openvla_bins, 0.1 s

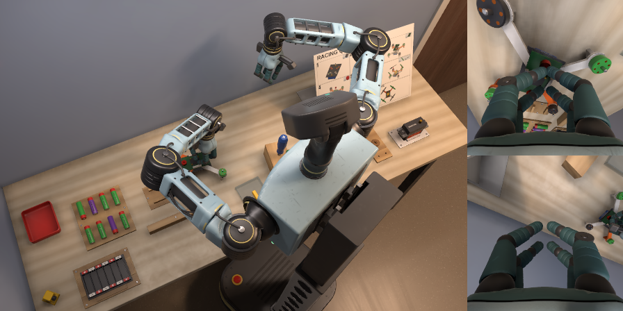R 115 -268 1524, -3 48 88, -61 69 -39, 5, tips 19 -11 131, 19 10 131, -19 10 131, -19 -11 131. L -113 6 1599, -15 56 81, 69 65 -32, 0, tips 19 9 130, 19 -5 128, -19 -9 131, -19 9 130. Base. Camera 1477, 3 -48 -88

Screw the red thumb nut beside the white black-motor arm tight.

128 128 128 128 128 128 13 128 128 128 128 128 128 128 128 128 128 128 128 128 128 128 128 130 132 0 128 126 127 128 131 127 128 131 127 128 125 127 128 128 128
